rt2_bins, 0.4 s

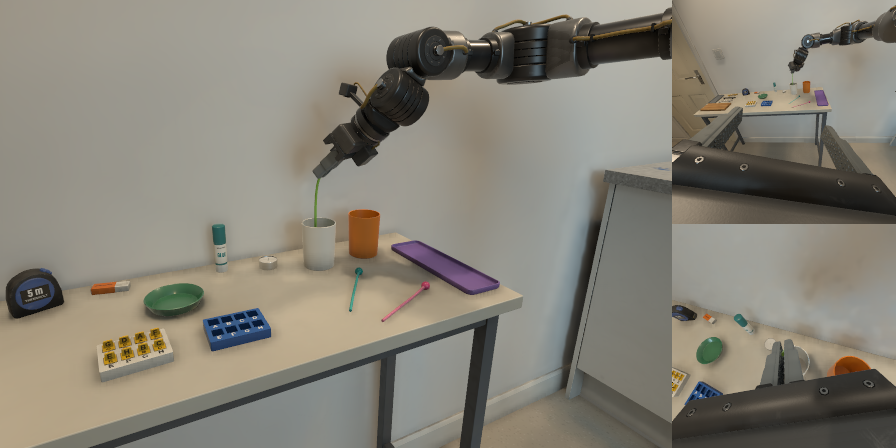R 481 -782 203, 37 -65 -66, -87 -50 1, 4. L 439 75 361, 13 -98 -18, -94 -6 -34, 110. Camera 838 -50 356, -45 -84 -31, -88 47 1

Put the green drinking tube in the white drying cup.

0 121 129 83 127 126 129 254 128 128 128 128 128 128 0
